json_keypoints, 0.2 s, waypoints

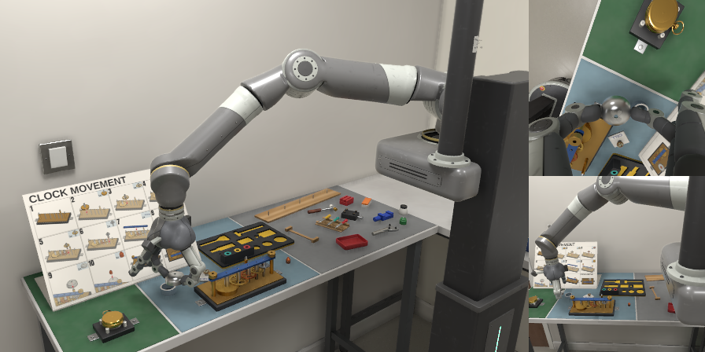R 325 661 941, 2 1 -100, 90 43 3, 43, tips 0 -35 157, 30 111 168, 0 31 160, -30 109 169. Camera -691 1082 1599, 78 -53 -34, -56 -83 0
{"arm": {"points": [322.0, 659.7, 1060.6, 296.2, 647.6, 939.8, 353.1, 674.6, 941.4], "thumb": [0.0, -35.4, 157.3], "index": [30.3, 110.9, 168.2], "middle": [0.0, 30.8, 159.5], "ring": [-30.3, 108.5, 169.0]}}

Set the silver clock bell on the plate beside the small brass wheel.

{"arm": {"points": [335.2, 641.9, 1069.3, 315.2, 636.1, 948.7, 361.0, 649.6, 949.9], "thumb": [0.0, -33.3, 156.3], "index": [30.3, 114.7, 165.3], "middle": [0.0, 27.5, 158.3], "ring": [-30.3, 107.3, 169.7]}}
